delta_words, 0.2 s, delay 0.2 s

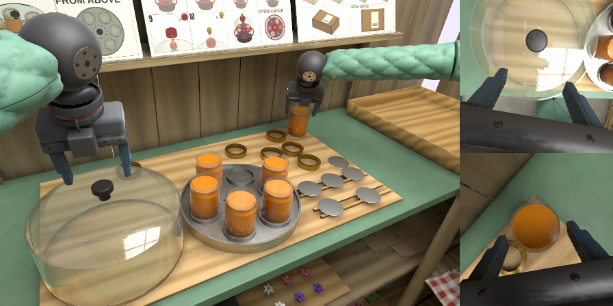R 259 455 995, 6 89 45, 99 0 -14, 83. L -208 308 415, -6 98 20, 96 0 29, 80. Base. Camera 559, 2 54 84, 100 -3 0

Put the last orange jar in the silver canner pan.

R right 3 down 34 away 18 tipaway 0 L right 0 tipaway 0 B500500500
